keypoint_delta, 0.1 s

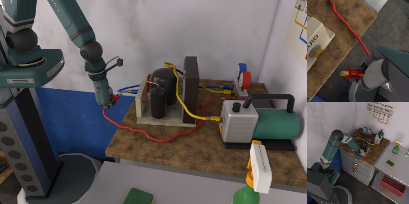R -172 469 737, 25 81 53, -16 58 -80, 0, tips 7 48 119, 19 37 119, 6 46 63. Base. Camera 735, -1 53 85, 100 2 0

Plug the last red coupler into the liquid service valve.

R502497502510497499504498501t512522489i504484489m500499500 B500500500
